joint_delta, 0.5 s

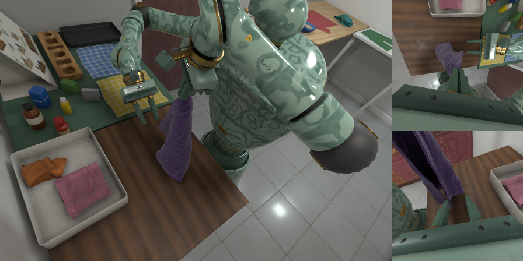R joints 91 63 -83 119 -75 53 -57, 459 -116 167, 4 81 -59, 99 -9 -5, 38. L joints 133 17 -83 90 160 -112 97, 440 -7 369, -1 -22 -98, -32 -92 21, 2. Torso joints 229. Base. Camera 714 263 716, -51 -37 -78, -76 62 21

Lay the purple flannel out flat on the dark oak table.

R487439476503424430614500 L500500500500500500501498 B500500500
